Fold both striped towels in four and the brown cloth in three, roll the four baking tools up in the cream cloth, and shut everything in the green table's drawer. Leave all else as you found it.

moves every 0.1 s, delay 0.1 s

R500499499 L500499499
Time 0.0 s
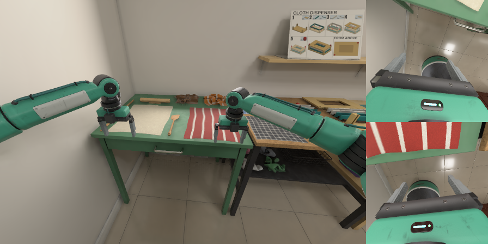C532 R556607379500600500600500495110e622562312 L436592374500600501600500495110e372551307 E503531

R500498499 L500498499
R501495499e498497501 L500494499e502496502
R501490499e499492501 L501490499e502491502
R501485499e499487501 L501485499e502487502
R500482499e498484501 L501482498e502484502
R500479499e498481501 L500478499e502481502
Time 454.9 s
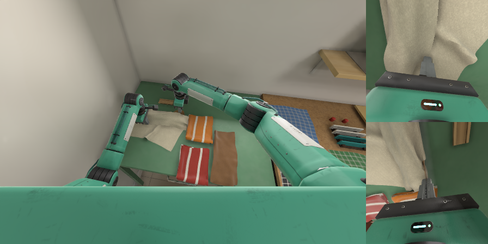C555 R499667387497600501518499598001e571602325 L448680375508599508482509402000e425644281 E500555

R506498501
R506498501
R507498501
hold
hold
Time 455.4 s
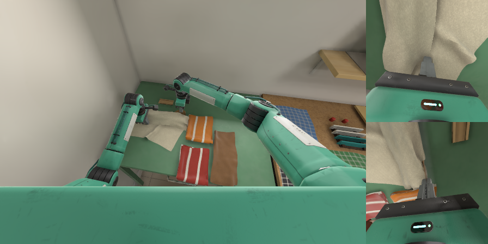C555 R501666387496600501518500598001e573601326 L449680375509599508482509402000e425644281 E500555

L499507498499499500500
hold
hold
hold
hold
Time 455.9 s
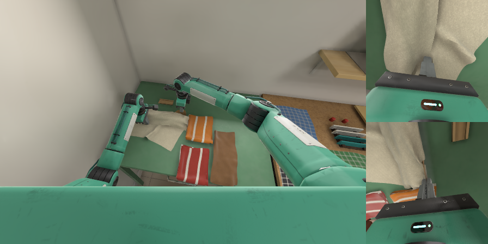C555 R501666387496600501518500598001e573601325 L449680375509599507483509402000e425644281 E500555

hold
R503499500
R505499501
R506499501
R507499501
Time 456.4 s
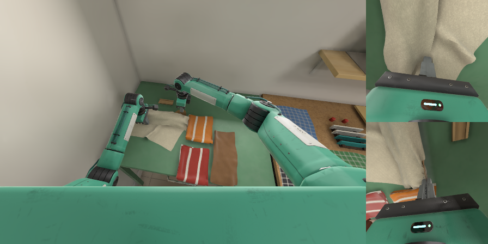C555 R502666387496600501518500598001e574601325 L449680375509599507483509402000e425644281 E500555

R508499501
R508499501
R508498501
hold
hold
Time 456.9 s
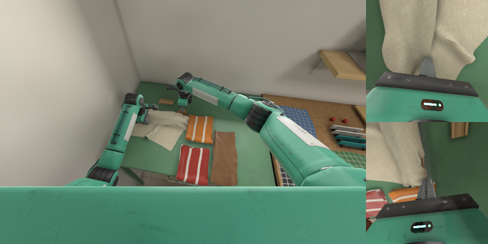C555 R504666387496600501517500598001e576601325 L449680375509599508483509402000e426644281 E500555

hold
L499508498
hold
hold
R504500501
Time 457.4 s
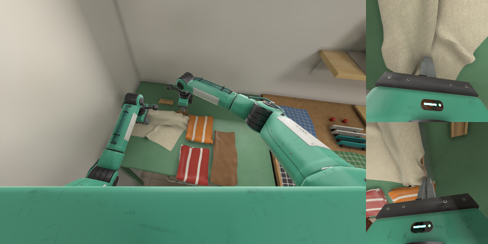C555 R504666387496600501518500598001e576601325 L449680375509599508483509402000e426644281 E500555

R505500501
R506499501
R507499501
R508499502
R508499502
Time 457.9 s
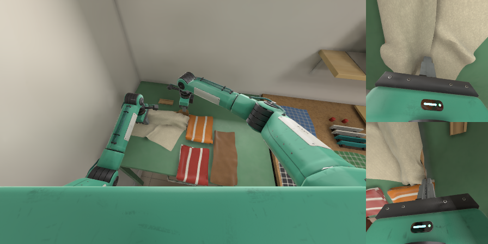C555 R506666387496600501518500598001e577601325 L449680375509599508483509402000e426644281 E500555

R508499502
hold
hold
hold
hold
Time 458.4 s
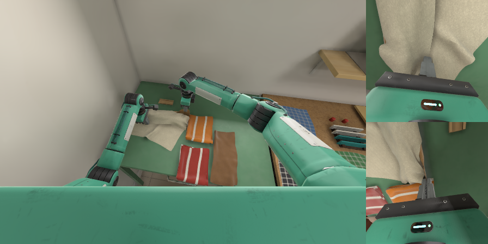C555 R507666388496600501517500598001e579601325 L449680375509599508483509402000e426644281 E500555

hold
hold
hold
hold
hold
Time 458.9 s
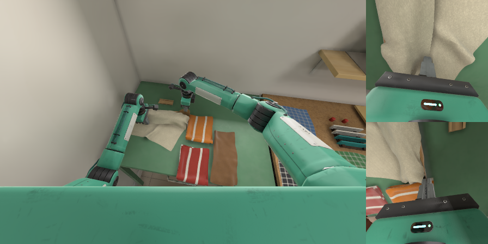C555 R507666388496600501518500598001e579601325 L449680375509599508483509402000e425644281 E500555

hold
hold
hold
hold
hold
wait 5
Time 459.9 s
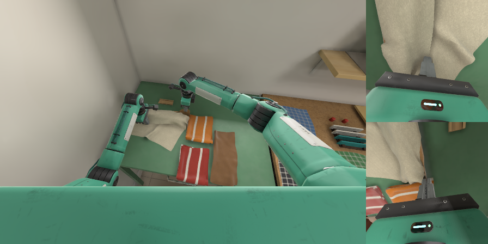C555 R507666388496600501518500598001e579601325 L449680375509599508483509402000e425644281 E500555

hold
hold
hold
hold
hold
hold
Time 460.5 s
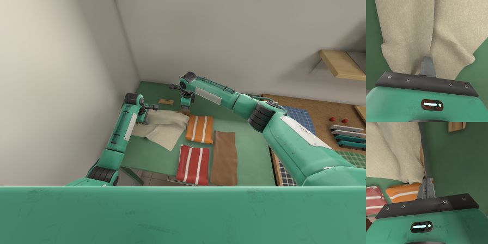C555 R507666388496600501518500598001e579601325 L449680375509599508483509402000e425644281 E500555

hold
hold
hold
hold
hold
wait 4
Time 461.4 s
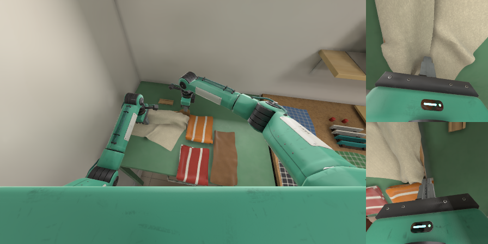C555 R507666388496600501518500598001e579601325 L449680375509599508483509402000e425644281 E500555

hold
hold
R503499500
R505499500
R508499501
R509499501
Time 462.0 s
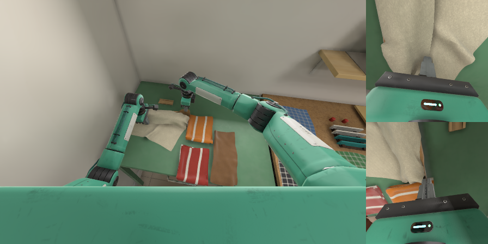C555 R508666387496600501518500598001e580601325 L449680375509599508483509402000e426644281 E500555

R509498501
R508498501
R509499502
R509499502
R507498501
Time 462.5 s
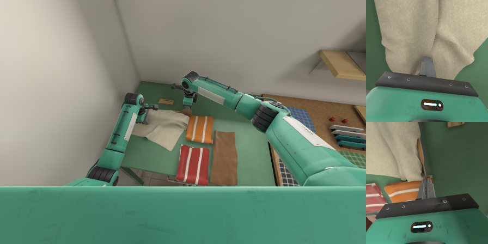C555 R511665388496600501517500598001e582601325 L449680375509599508483509402000e426644281 E500555

hold
hold
R501499500
hold
hold
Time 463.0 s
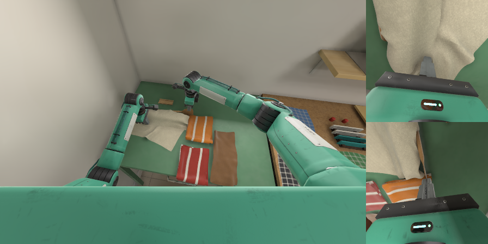C555 R512665388497600501517500598001e583601324 L449680375509599507483509402000e425644281 E500555

hold
hold
hold
hold
R502499500
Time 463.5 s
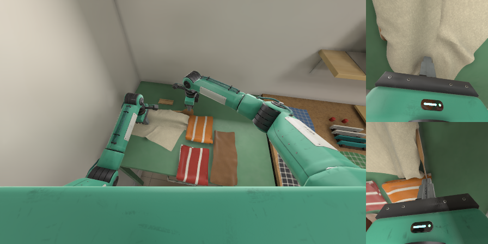C555 R513665388497600501517500598001e583601324 L449680375509599508483509402000e425644281 E500555

R504498501
R506498501
R506498501
R506499500
R506499500
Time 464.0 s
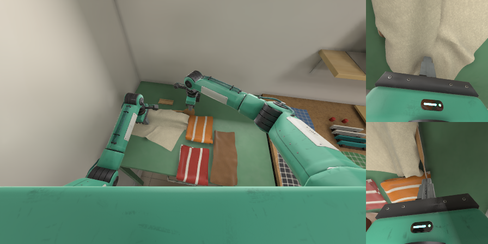C555 R515664388497600501517500598001e585601324 L449680375509599508483509402000e425644281 E500555

R506498501
R506498501
hold
hold
hold
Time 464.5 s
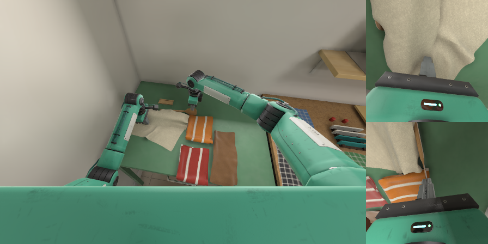C555 R517664388497600501518500598001e586601324 L448680375509599507483509402000e425644281 E500555

hold
hold
hold
hold
R500499500
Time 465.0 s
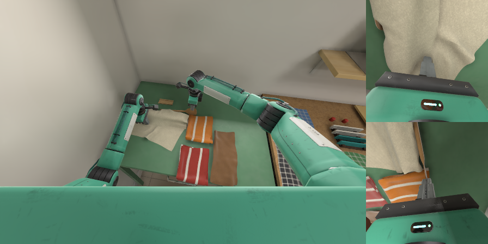C555 R517664388497600501518499598001e586601324 L448680375509599507483509402000e425644281 E500555

R502499500
R505498500
R506498500
R506498500
R506499500
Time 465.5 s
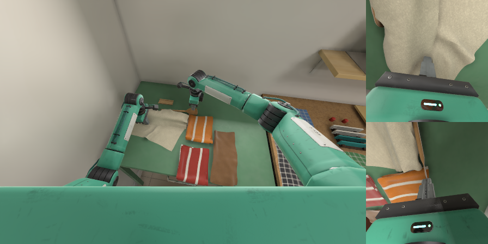C555 R519664388497600501517499598001e588601324 L448680375509599507483509402000e425644281 E500555

R506499501
R505498501
R504498500
hold
R501499500
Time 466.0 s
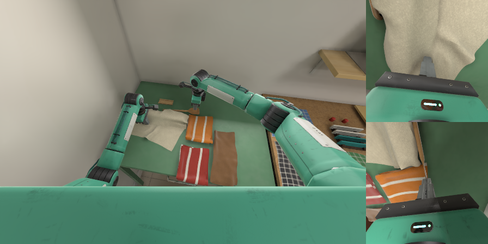C555 R522663389497600501517500598001e590600323 L448680375509599507483509402000e425644281 E500555

hold
hold
hold
hold
hold
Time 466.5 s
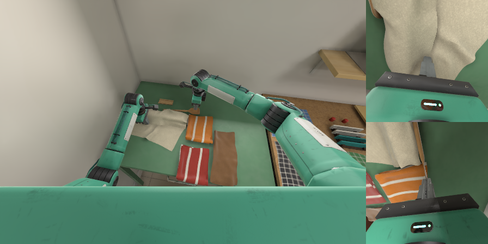C555 R522663389497600501518500598001e590600323 L448680375509599507483509402000e425644281 E500555

hold
hold
hold
hold
hold
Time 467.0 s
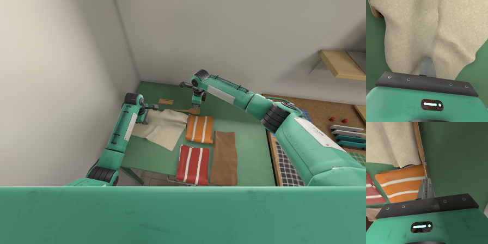C555 R522663389497600501518499598001e590600323 L448680375509599507483509402000e425644281 E500555

hold
hold
hold
hold
hold
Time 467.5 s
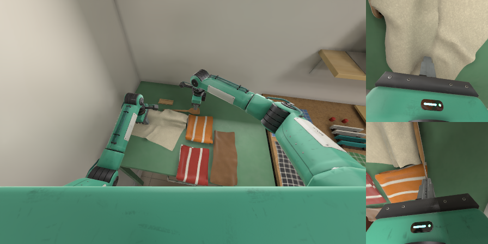C555 R522663389497600501518499598001e590600323 L448680375509599507483509402000e425644281 E500555

hold
hold
hold
hold
hold
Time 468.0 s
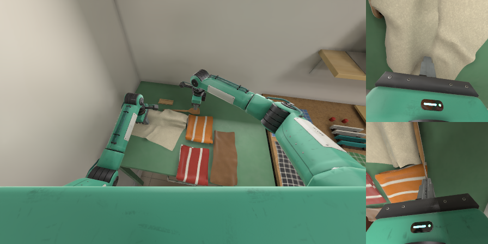C555 R522663389497600501518499598001e590600323 L448680375509599507483509402000e425644281 E500555

hold
hold
hold
hold
hold
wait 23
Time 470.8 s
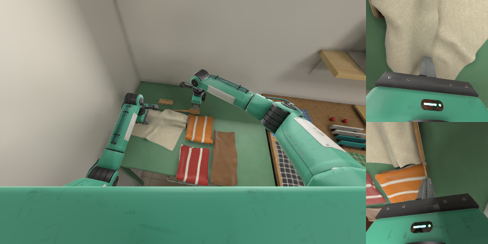C555 R522663389497600501518499598001e590600323 L448680375509599507483509402000e425644281 E500555

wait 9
R501499500
R503499500
R505499500
R506499501
R506499501
R506499501
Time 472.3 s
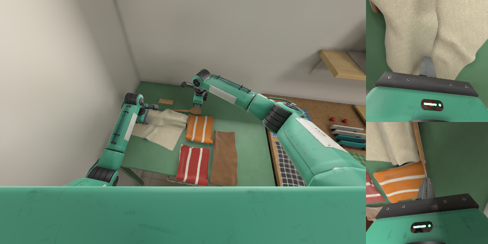C555 R524663389497600501518500598001e591600323 L448680375509599507483509402000e425644281 E500555

R506499500
R506499500
R505499500
R505499501
R506498501
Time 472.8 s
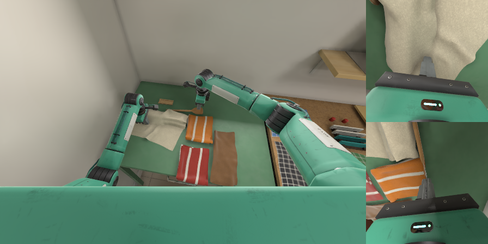C555 R527663389497600501517500598001e594600322 L448680375509599507483509402000e425644281 E500555

R507498501e505495501
R506499501e504496501
R506499501
R506499500
R506499500
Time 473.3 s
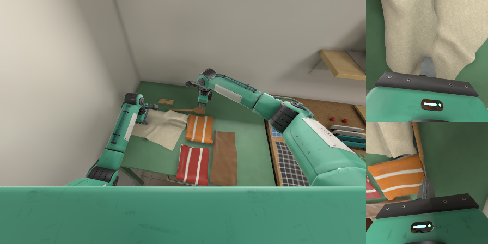C555 R531662390497600501518499598001e597599322 L448680375509599507483509402000e425644281 E500555

R505499500
R505499500
R505498500
R505499500
R505499500
